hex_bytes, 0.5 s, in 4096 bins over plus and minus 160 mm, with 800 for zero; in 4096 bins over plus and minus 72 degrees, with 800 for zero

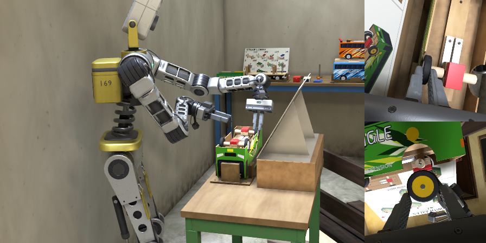R 173 473 2138, 91 26 -31, 33 0 95, 49. L 300 512 2104, -17 91 -37, -94 -4 33, 11. Base. Camera 665, -1 22 98, 100 4 0

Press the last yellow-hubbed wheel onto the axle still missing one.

99480091380F848801997800800800800800800FFF800800800
